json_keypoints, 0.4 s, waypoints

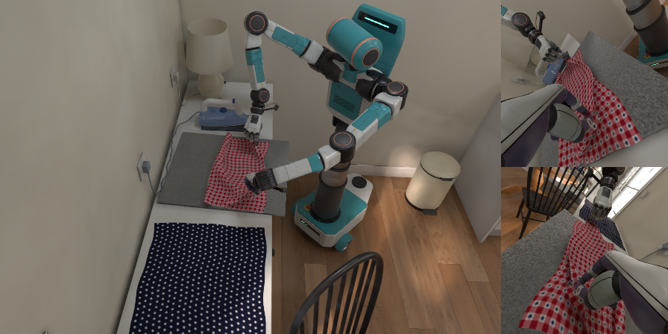R 397 -240 75, 0 0 -100, 85 52 1, 0, tips 22 47 119, 21 61 122, 7 36 87, -9 31 82, -19 33 74. L 634 -2 75, 25 -17 -95, 66 75 4, 0, tips 22 -48 118, 21 -62 123, 7 -36 87, -9 -31 79, -19 -32 72. Camera 1373 753 1309, -48 -51 -71, -74 67 2
{"right": {"points": [396.2, -240.7, 195.0, 388.3, -245.7, 74.9, 405.3, -235.2, 75.0], "thumb": [21.9, 46.6, 119.1], "index": [21.1, 60.9, 122.4], "middle": [6.6, 36.1, 86.6], "ring": [-8.7, 31.5, 81.6], "little": [-18.9, 32.8, 74.2]}, "left": {"points": [604.5, 17.8, 189.7, 640.7, 5.4, 75.5, 627.6, -9.7, 74.8], "thumb": [22.2, -48.2, 118.0], "index": [21.0, -62.5, 122.7], "middle": [6.6, -36.0, 86.6], "ring": [-8.6, -31.1, 78.7], "little": [-18.9, -32.5, 72.0]}}

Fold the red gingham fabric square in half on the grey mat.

{"right": {"points": [390.8, -237.7, 194.1, 382.8, -242.4, 74.0, 399.8, -232.0, 74.2], "thumb": [22.2, 50.3, 117.3], "index": [20.9, 58.9, 122.3], "middle": [6.6, 36.0, 86.5], "ring": [-8.7, 31.2, 81.0], "little": [-18.4, 33.2, 74.7]}, "left": {"points": [603.3, 23.2, 187.7, 637.9, 9.9, 73.2, 624.7, -5.1, 72.7], "thumb": [22.7, -53.4, 115.5], "index": [21.7, -58.6, 121.8], "middle": [6.7, -36.0, 86.5], "ring": [-8.6, -31.0, 78.0], "little": [-17.5, -33.0, 71.9]}}
